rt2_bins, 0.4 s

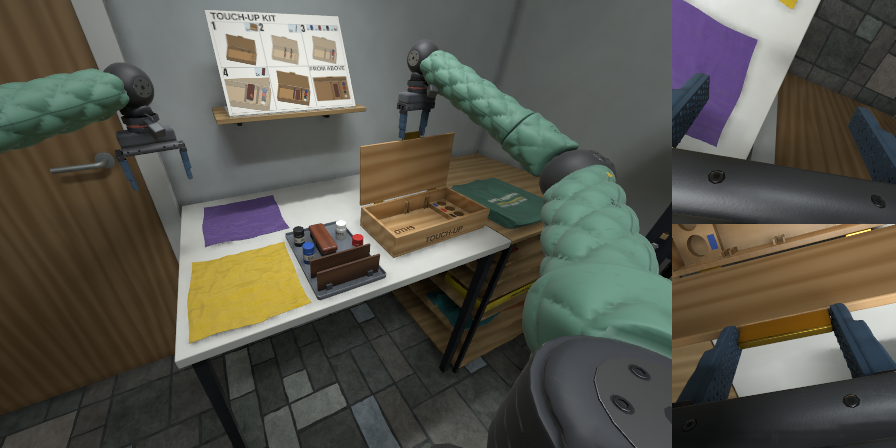R 735 -780 293, 0 0 -100, 16 99 0, 70. L 905 -66 246, 0 0 -100, 0 100 0, 110. Base. Head -35 32. Camera 137 -58 521, 69 -48 -54, -57 -82 0

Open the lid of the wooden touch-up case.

0 140 126 126 128 128 128 105 128 128 128 128 128 128 0 128 128 128 128 128
